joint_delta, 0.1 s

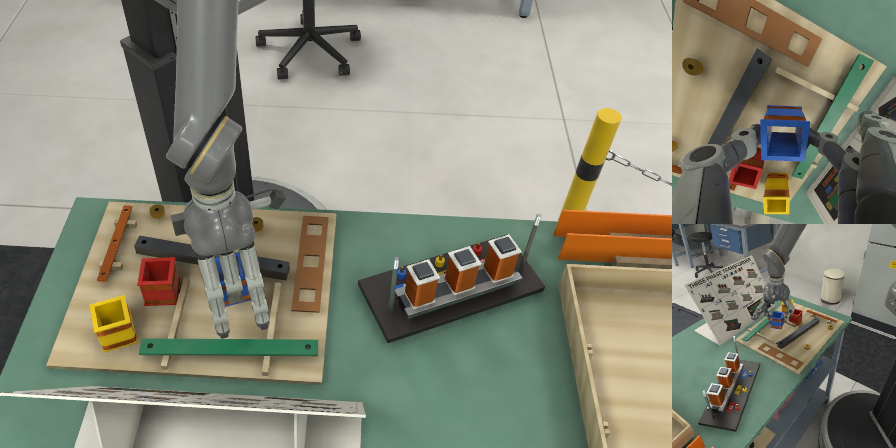R joints 29 48 -13 102 9 37 -36, 483 -348 904, 0 0 -100, 89 -46 0, 49, tips 0 -37 175, 30 104 173, 0 35 178, -30 98 175. Torso joints 881. Base. Camera 1080 -723 1795, -46 48 -75, 72 70 1

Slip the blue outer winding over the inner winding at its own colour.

R459453480501471558521485t500530490i500499500m500454481r500496502 B500500500
